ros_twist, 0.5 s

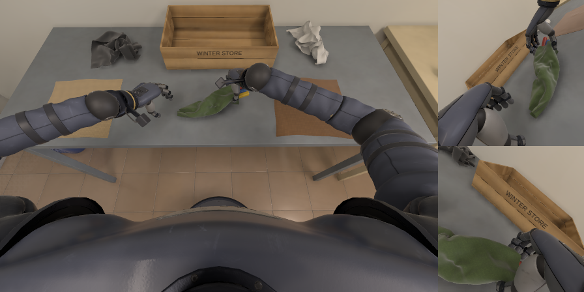R 586 -51 61, 7 9 -99, 97 23 9, 61, tips 15 9 124, 22 86 125, 4 85 125, -13 79 122, -28 81 109. L 500 203 83, 22 -13 -97, -83 49 -26, 60, tips 15 -9 125, 21 -84 126, 4 -84 125, -12 -85 121, -28 -87 110. Base. Head 0 66. Camera 110 0 596, 41 0 -91, 0 -100 0

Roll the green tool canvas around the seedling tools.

right_twist: {linear: {x: 0.001, y: 0.000, z: 0.046}, angular: {x: 0.05, y: -0.14, z: -0.11}}
right_gripper: {position: 0.045}
right_thumb: {thumb_x: 0.000, thumb_y: 0.000, thumb_z: 0.000}
right_index: {index_x: 0.000, index_y: 0.000, index_z: 0.000}
right_middle: {middle_x: 0.000, middle_y: 0.000, middle_z: 0.000}
right_ring: {ring_x: 0.000, ring_y: -0.002, ring_z: 0.000}
right_little: {little_x: 0.000, little_y: 0.000, little_z: 0.000}
left_twist: {linear: {x: 0.000, y: 0.000, z: 0.000}, angular: {x: 0.00, y: 0.00, z: 0.00}}
left_gripper: {position: 0.060}
left_thumb: {thumb_x: 0.000, thumb_y: 0.000, thumb_z: 0.000}
left_index: {index_x: 0.000, index_y: 0.000, index_z: 0.000}
left_middle: {middle_x: 0.000, middle_y: 0.000, middle_z: 0.000}
left_ring: {ring_x: 0.000, ring_y: 0.000, ring_z: 0.000}
left_little: {little_x: 0.000, little_y: 0.000, little_z: 0.000}
cmd_vel: {linear: {x: 0.000, y: 0.000}, angular: {z: 0.000}}
head: {pan: 0.00, tilt: 0.00}
